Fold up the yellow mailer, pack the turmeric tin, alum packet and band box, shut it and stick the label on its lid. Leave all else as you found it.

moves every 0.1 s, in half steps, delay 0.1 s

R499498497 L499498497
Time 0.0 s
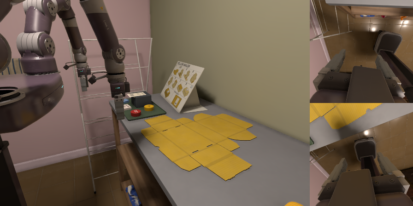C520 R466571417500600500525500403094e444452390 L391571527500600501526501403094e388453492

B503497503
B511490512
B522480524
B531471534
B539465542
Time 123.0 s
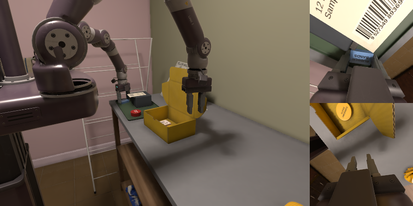C520 R538568408500600500599500517032e498456387 L444604559500600500431501428064e426497513

hold
hold
L499468499
L499436499
L499410496
L502400493
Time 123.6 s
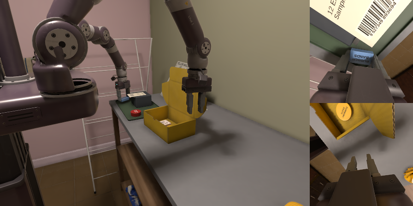C520 R538568408500600500599500517032e498456387 L444595559500600501431501428064e425487512

L515406475499502501500
L531428451499504501500
L546460429499506501500
L555484415497506500500
L558494410499506499500
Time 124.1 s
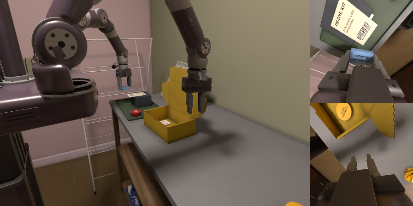C520 R538568408500600500599500517032e499456387 L452577548500600501429500430064e430470502

L558496407499506499500
L556496408499506499500
L559498408500506500500
L558498410499506501500
L559498411497508500500
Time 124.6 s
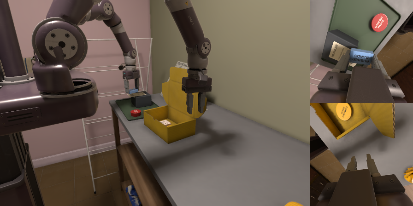C520 R538568408500600500599500517032e498456387 L468577524500600501425501434064e441464489

L559498408499508499500
L559498408499506499500
L558498410499506499500
L556498411499506499500
L558498410500506500500
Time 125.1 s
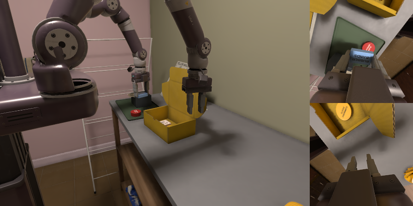C520 R538568408500600500599500517032e498456387 L484576499500600500421500439064e452462475

L559498411500506500500
L559498411499508499500
L560500410499510499500
L563502413499510499500
L560512418499512499500
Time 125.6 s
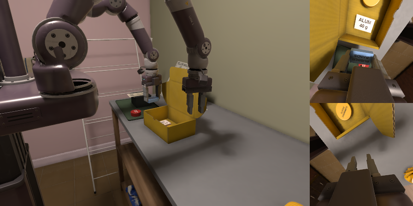C520 R538568408500600500599500517032e498456387 L500576475500600501417500445064e461464460

L546540435499510499500
L532570456499506499500
L516584479
L503584494
L497568500
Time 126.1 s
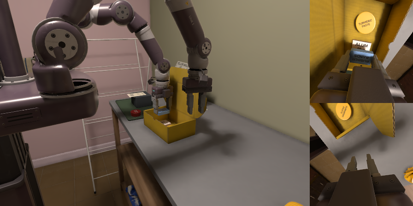C520 R539568408500600500599500517032e498456387 L510592463499600500414499450064e470480455

L497546500
L497522500
L497508497
hold
hold
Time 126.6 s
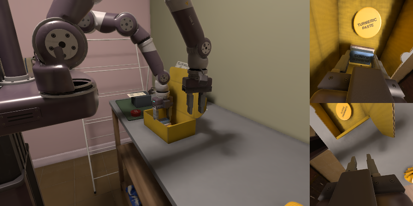C520 R538568408500600500599500517032e498456387 L510601462500600500414500450064e471486455

hold
hold
L497498503
L496500504
hold
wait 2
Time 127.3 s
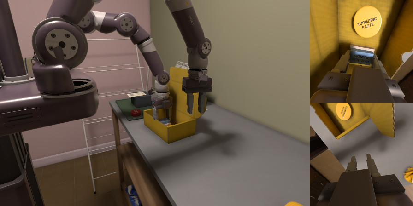C520 R538568408500600500599500517032e498456387 L509601463500600500413500450064e471486455

R501498501500498500500 L499498499500502500514
R507496504500496500500
R510494507500494500500 L499496501
R510494507500492500500 L499492501
R513494507500492500500 L497470500
R515492510501490499500 L497446500
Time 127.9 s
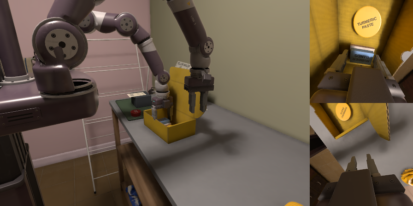C520 R541567409499600500597501522032e500457388 L509600463500600500413500451078e470484455

R517492512501488499500 L497424500
R518492510499488499500 L496412504500498500497
R518492510499490499500 L485416525
R518490513501490499500 L473430547499500501497
R518492513500488500500 L463450565
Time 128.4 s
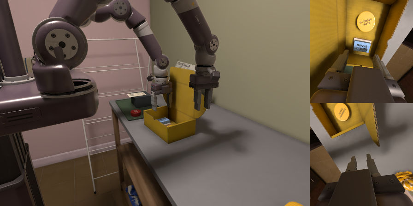C520 R547565412500600500595500532032e502460389 L507579467501600500413501450072e463467457

R519492512500488500500 L458462578500500500497
R519492512500488500500 L455466584
R519492512501488499500 L455468581501500501497
R518492510501490499500 L462468582
R515492510500490500500 L477466583501500501497
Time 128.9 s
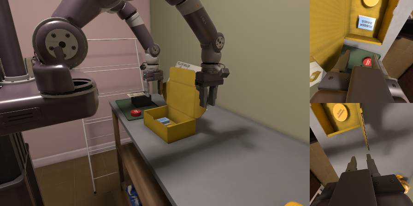C520 R553563416500600500590500543032e504463391 L497569488501600500413501450066e454459469

R514494509499492499500 L509466577
R513494507499492499500 L542470568500500500497
R511494506501494499500 L555476550
R508496503501496499500 L549484531501500501497
R503496500500498500500 L526490516
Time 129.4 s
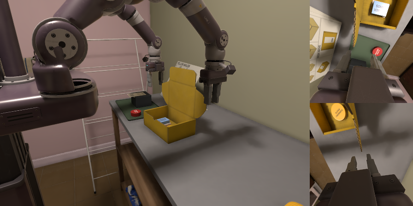C520 R557562418500600500587500549032e506464392 L504562505500600499413500450057e456465476

L506494503501500499497
R496498498
L497498497500500500497
hold
L500500500500500500497
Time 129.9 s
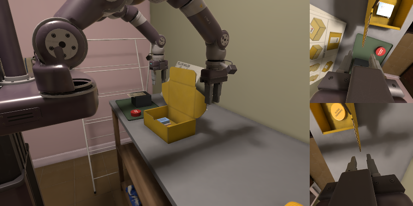C520 R557562418500600500587500550032e506465392 L506561507500600500413500450051e457466476

hold
L497498500500500500497
L496498498
L496498498501500499497
hold
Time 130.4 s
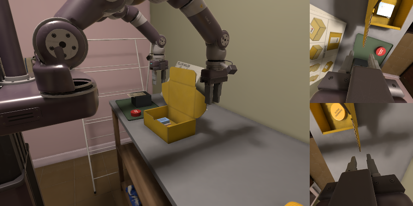C520 R557562418500600500587500550032e506465392 L506561507500600500413500450042e457465476

L499498499500500500497
hold
L499498499500500500497
R493498507500500500497 L503498489500500500491
R484498524 L513498473
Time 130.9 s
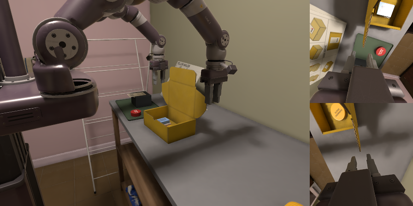C520 R557562418500600500587500550032e506465392 L507561507500600500413500450030e457465476

R478496535500500500496 L522498462500500500496
R478496538 L524498461
R484498529 L518498469
hold
hold
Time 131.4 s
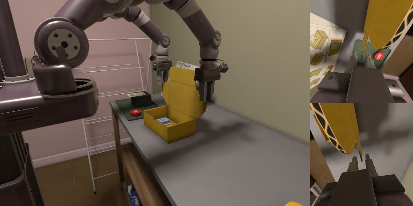C520 R553562427500600500587500550026e503465396 L512561498500600500413500450026e460466472

R497498497501500499474 L499498499499500499474
hold
hold
hold
hold
hold
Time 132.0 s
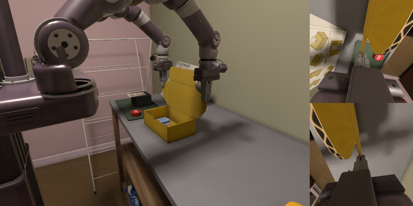C520 R553562427500600500587500550002e503465396 L512561498500600500413500450002e460466472

R493498498500510500507 L493498496500488500507
R487498495500522500500 L489498491500478500500
R483498494500530500500 L485498487500470500500
R480498494500534500500 L483498485500464500500
R478498494500538500500 L483498485500462500500
